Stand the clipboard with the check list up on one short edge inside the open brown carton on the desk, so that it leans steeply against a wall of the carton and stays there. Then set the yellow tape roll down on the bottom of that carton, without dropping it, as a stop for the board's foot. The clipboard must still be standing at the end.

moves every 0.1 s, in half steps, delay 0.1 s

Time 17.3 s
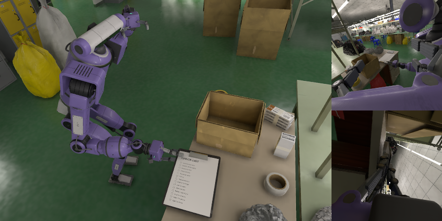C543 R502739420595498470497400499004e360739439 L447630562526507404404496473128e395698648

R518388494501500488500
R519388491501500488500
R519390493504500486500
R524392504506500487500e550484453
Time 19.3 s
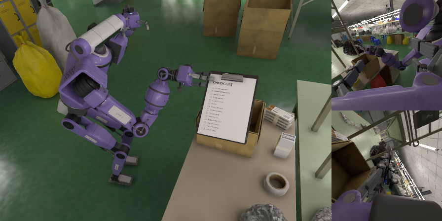C543 R546657471592494461473419448004e448727463 L447630562526507404404496473128e395698648

R549452579516498496500e555442575
R546456575516500496500e546440568
R543460565514500495500e538444558
R533468548510498494500e526456540
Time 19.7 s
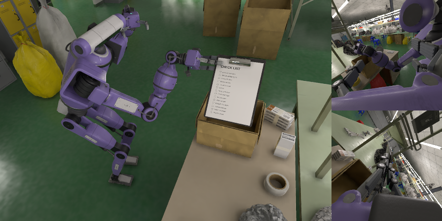C543 R558646491592498460471429436004e462711483 L447630562526507404404496473128e395698648

R520480532505498495500e516470525
R508490515e508484510
Re504496501
hold
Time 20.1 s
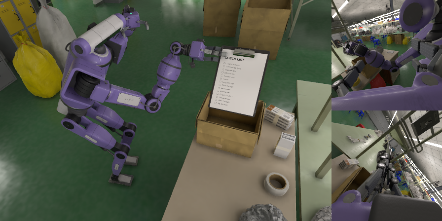C543 R562642497592499460470433432004e464707487 L447630562526507404404496473128e395698648

R501500498499500498500
hold
R500498500498500499500
hold
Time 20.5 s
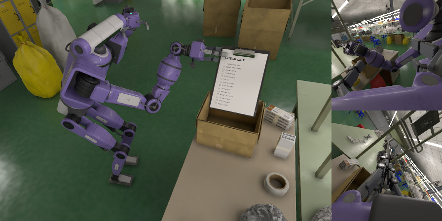C543 R563642497592499460470433432004e464707487 L447630562526507404404496473128e395698648

hold
R498516499507500496500
R499536498515500492500
R499554498522502487500
